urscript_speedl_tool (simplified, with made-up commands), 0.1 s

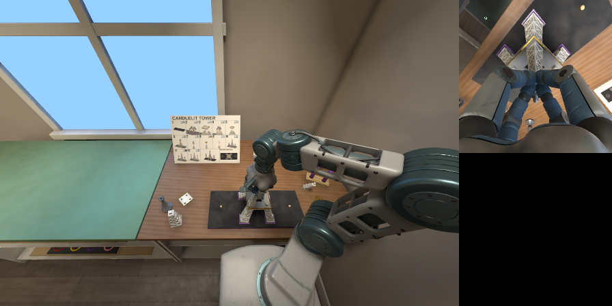R 113 548 331, 1 100 5, -1 -5 100, 0, tips 0 -9 156, 10 0 157, 0 9 157, -9 0 157. Base. Head 0 45. Camera 754, 0 71 71, 100 0 0

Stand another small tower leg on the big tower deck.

speedl(in_tool([-0.001, -0.001, 0.017, 0.00, 0.00, 0.00]), a=5)
rq_move(255)
set_thumb([0.000, 0.000, 0.000])
set_index([0.000, 0.000, 0.000])
set_middle([0.000, 0.000, 0.000])
set_ring([0.000, 0.000, 0.000])
set_base([0.000, 0.000, 0.00])
set_head([0.00, 0.00])
